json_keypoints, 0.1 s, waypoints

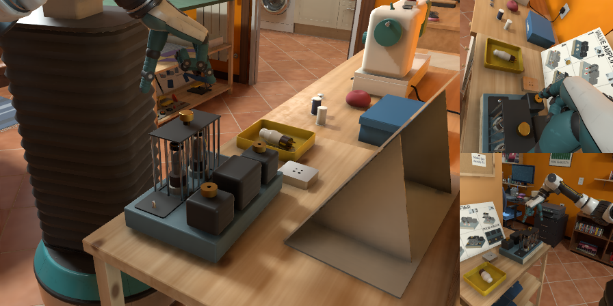R 464 -487 1014, -3 3 -100, 75 66 0, 71, tips 15 -13 123, 15 104 124, 6 44 74, -10 40 66, -21 39 60. Base. Camera 703 -1124 1239, -21 86 -47, 97 24 2
{"arm": {"points": [467.5, -490.5, 1134.2, 429.8, -517.3, 1014.4, 498.5, -457.0, 1014.1], "thumb": [15.0, -12.6, 122.9], "index": [15.3, 103.9, 124.3], "middle": [5.9, 43.8, 74.2], "ring": [-9.8, 39.9, 65.6], "little": [-21.1, 39.2, 59.6]}, "base": [0.0, 0.0, 0.000]}

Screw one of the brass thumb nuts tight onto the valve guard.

{"arm": {"points": [529.7, -440.0, 1108.3, 497.3, -481.6, 995.8, 556.9, -458.1, 988.4], "thumb": [15.1, 8.9, 124.1], "index": [15.3, 86.5, 125.0], "middle": [5.8, 43.8, 74.0], "ring": [-9.8, 39.8, 65.5], "little": [-20.8, 39.3, 59.7]}, "base": [0.1, -0.4, 0.000]}
